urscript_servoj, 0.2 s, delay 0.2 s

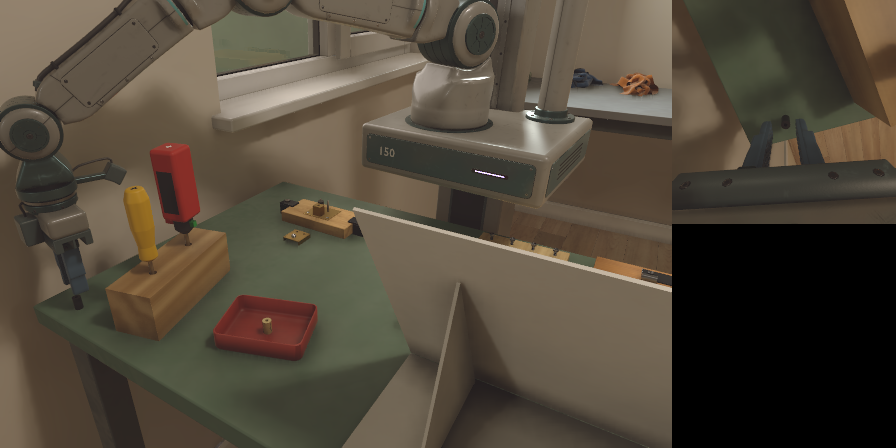R joints 24 71 1 53 -1 55 -16, 684 -274 46, 0 0 -100, 13 99 0, 26. Torso joints 600. Base. Camera 919 385 426, -71 -55 -45, -61 79 -1
servoj([0.4197, 1.2415, 0.0176, 0.9332, -0.0239, 0.9663, -0.2713])
rq_move(194)
set_torso([0.600])
set_base([0.000, 0.000, 0.0000])

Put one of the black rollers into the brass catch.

servoj([0.4176, 1.2837, 0.0168, 0.9205, -0.0237, 0.9372, -0.2695])
set_base([0.000, 0.000, -0.0003])
